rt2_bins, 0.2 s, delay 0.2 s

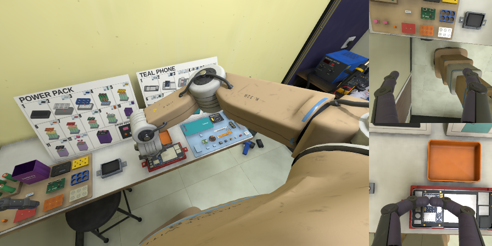R 427 -79 19, 34 -5 -94, -15 -99 0, 0, tips 0 -10 128, 0 5 128. L 329 309 235, 0 0 -100, 0 -100 0, 126, tips 0 75 146, 0 -74 147. Base. Head -30 50. Camera 85 -37 618, 55 -33 -76, -51 -86 0

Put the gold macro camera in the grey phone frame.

0 128 128 128 128 128 128 238 128 128 128 128 128 128 128 128 128 128 128 128 0 128 128 128 128 128 128 128 128 128 128 128
